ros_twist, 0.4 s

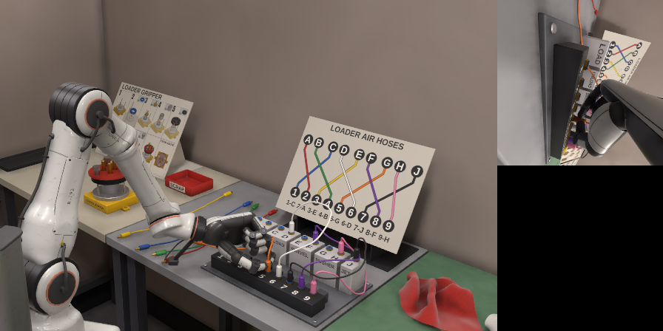R 443 -402 65, -32 -86 -40, 93 -36 4, 0, tips 21 53 155, 26 79 158, 9 64 89, -14 62 79, -31 60 72. Base. Camera -938 -658 890, 91 21 -36, 23 -97 2

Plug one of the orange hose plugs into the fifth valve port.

twist: {linear: {x: 0.021, y: 0.033, z: 0.046}, angular: {x: 0.00, y: -0.08, z: 0.08}}
gripper: {position: 0.002}
thumb: {thumb_x: -0.005, thumb_y: -0.028, thumb_z: 0.010}
index: {index_x: -0.003, index_y: 0.025, index_z: 0.011}
middle: {middle_x: 0.000, middle_y: 0.000, middle_z: 0.000}
ring: {ring_x: 0.000, ring_y: 0.000, ring_z: 0.000}
little: {little_x: 0.000, little_y: 0.000, little_z: 0.000}
cmd_vel: {linear: {x: 0.000, y: 0.000}, angular: {z: 0.000}}
